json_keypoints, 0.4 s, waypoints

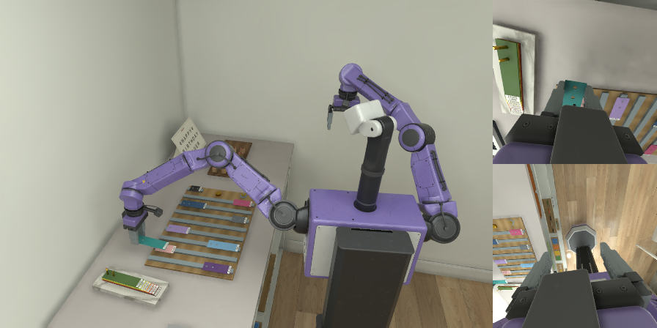R 489 29 1268, 0 0 -100, 0 -100 0, 94. L 130 778 943, 1 4 -100, 98 -18 0, 39. Base. Camera -972 280 1998, 84 7 -54, 9 -100 1
{"right": {"points": [488.9, 29.3, 1388.5, 488.9, 86.4, 1268.5, 488.9, -27.6, 1268.4]}, "left": {"points": [128.9, 773.1, 1062.9, 159.4, 772.6, 943.2, 101.3, 783.4, 942.9]}, "base": [0.0, 0.0, 0.000]}

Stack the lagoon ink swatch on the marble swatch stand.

{"right": {"points": [488.6, 29.5, 1388.5, 488.7, 86.4, 1268.5, 488.7, -27.6, 1268.5]}, "left": {"points": [8.6, 823.8, 1061.3, 36.4, 826.3, 941.6, -15.4, 838.0, 941.6]}}
